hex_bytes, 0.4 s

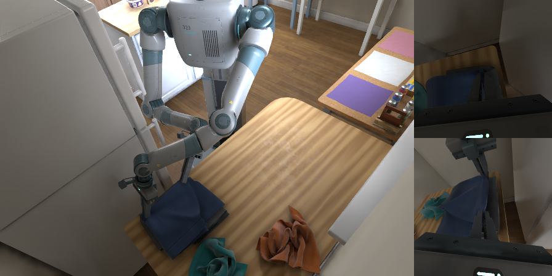R -238 1036 630, -35 58 -73, -58 48 66, 6. L -390 1038 479, -19 93 -31, -63 13 76, 8. Base. Camera 1882, -9 76 64, 99 12 0

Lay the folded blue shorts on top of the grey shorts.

81485C7FF800800800F647FA85C8258AB7F0802F69800800800
